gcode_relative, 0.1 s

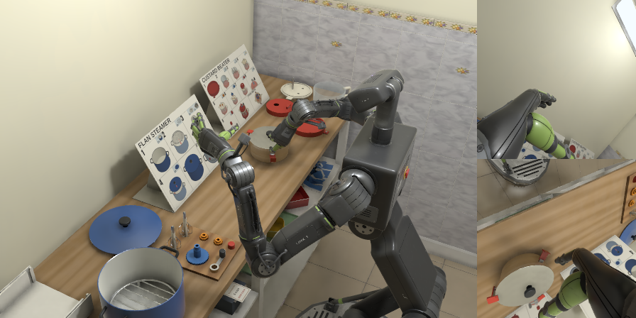R 463 -241 158, 60 -62 -51, 9 69 -72, 93, tips 15 -8 124, 23 98 127, 6 103 125, -10 40 66, -21 39 60. L 463 265 500, 33 -94 0, -92 -32 -24, 96, tips 15 12 123, 21 -106 124, 4 -106 125, -13 -107 122, -28 -104 102. Base. Camera -245 1531 1400, 36 -73 -58, -89 -45 1

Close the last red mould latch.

T1 G91 G1 X-6.7 Y3.1 Z-6.9 A-1.3 B-0.4 C2.8 S93.7
